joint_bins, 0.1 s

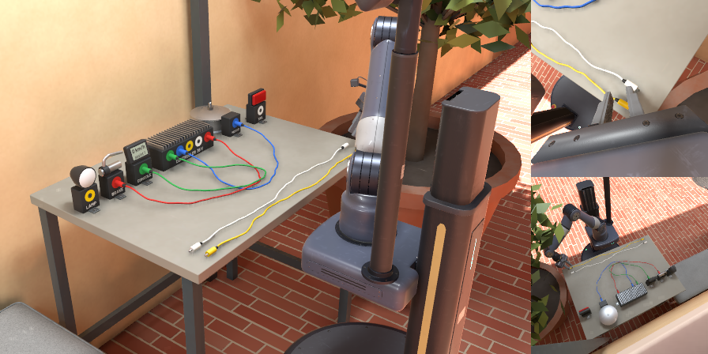R joints 69 40 79 27 77 -126, 312 -377 69, 33 37 -87, 74 -67 0, 26. Torso joints 396. Base. Camera -562 1315 886, 52 -72 -46, -81 -59 1

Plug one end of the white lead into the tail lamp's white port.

126 133 120 124 136 119 60 128 128 128 128
